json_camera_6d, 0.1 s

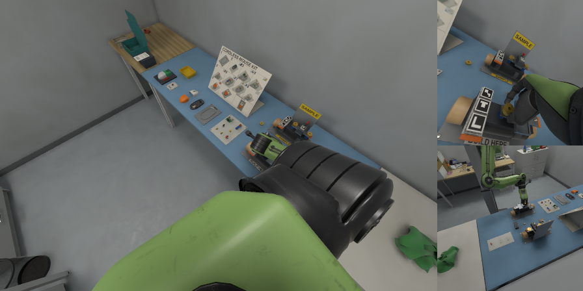R 251 29 753, 2 47 88, 88 -43 21, 6, tips 5 33 124, 24 62 126, 7 45 70, -10 42 62. Base. Camera 809, 0 -48 -88
{"arm": {"position": [0.251, 0.029, 0.753], "rotation": [-0.476, -0.771, 0.423, 0.879, -0.429, 0.205], "gripper": 0.006, "thumb": [0.005, 0.033, 0.124], "index": [0.024, 0.062, 0.126], "middle": [0.007, 0.045, 0.070], "ring": [-0.010, 0.042, 0.062]}, "base": [0.000, 0.000, 0.000]}

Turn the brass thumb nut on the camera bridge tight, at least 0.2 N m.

{"arm": {"position": [0.251, 0.029, 0.753], "rotation": [-0.475, -0.772, 0.423, 0.880, -0.428, 0.207], "gripper": 0.000, "thumb": [0.018, 0.047, 0.119], "index": [0.018, 0.049, 0.121], "middle": [0.007, 0.045, 0.069], "ring": [-0.010, 0.042, 0.062]}, "base": [0.000, 0.000, 0.000]}
